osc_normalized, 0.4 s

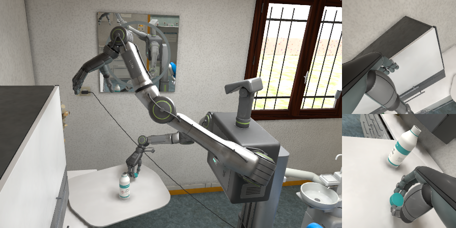R 485 -663 57, 0 0 -100, 72 69 0, 29, tips 18 31 147, 28 78 149, 8 79 149, -11 48 70, -25 48 63. L 705 -81 880, 0 0 -100, -100 0 0, 114, tips 18 13 147, 25 -124 148, 5 -124 149, -15 -125 145, -33 -123 122. Camera 635 1112 1257, -20 -91 -38, -98 19 5

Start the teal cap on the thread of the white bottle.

[0.202, 0.238, 0.427, 0.018, 0.016, 0.457, 0.74, 0.000, 0.000, 0.000, 0.000, 0.000, 0.000, 0.000, 0.000, 0.000, -0.002, 0.006, -0.018, -0.003, 0.008, -0.012, 0.002, 0.000, -0.001, 0.000, 0.000, 0.000, -1.00, 0.000, 0.000, 0.000, 0.000, 0.000, 0.000, 0.000, 0.000, 0.000, 0.000, 0.000, 0.000, 0.000, 0.000, 0.000]
